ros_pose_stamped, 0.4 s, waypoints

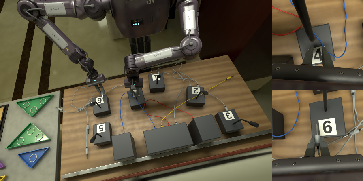R 288 -341 96, 45 11 -88, 1 -99 -12, 13. L 353 -125 96, 26 -6 -96, -25 -97 0, 22. Base. Camera 803 -125 976, -47 1 -88, 19 98 -9
right_pose: {position: {x: 0.2881, y: -0.3406, z: 0.0959}, orientation: {x: -0.970, y: 0.007, z: -0.234, w: 0.060}}
right_gripper: {position: 0.0126}
left_pose: {position: {x: 0.3534, y: -0.1246, z: 0.0961}, orientation: {x: 0.983, y: -0.123, z: 0.135, w: 0.016}}
left_gripper: {position: 0.0222}
base: {forward: 0.0000, left: 0.0000, turn_left: 0.000}

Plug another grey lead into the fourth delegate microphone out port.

right_pose: {position: {x: 0.2521, y: -0.2501, z: 0.0794}, orientation: {x: -0.966, y: 0.014, z: -0.236, w: 0.100}}
right_gripper: {position: 0.0000}
left_pose: {position: {x: 0.3532, y: -0.1245, z: 0.0904}, orientation: {x: 0.983, y: -0.123, z: 0.135, w: 0.016}}
